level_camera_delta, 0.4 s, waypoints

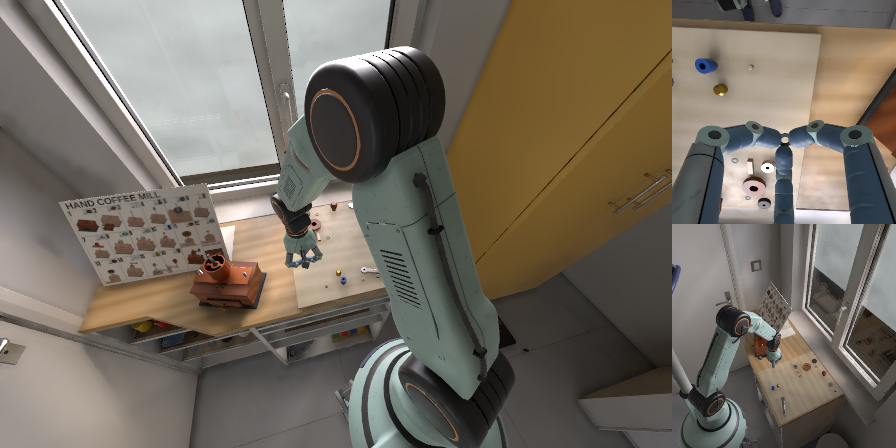R -102 623 380, 2 100 -1, -97 2 23, 10, tips 0 -12 132, 12 7 132, -11 7 132. Base. Camera 733, 0 76 65, 100 0 0

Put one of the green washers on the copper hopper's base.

R384477464500486501490t500507495i491494493m509495493 B500500500
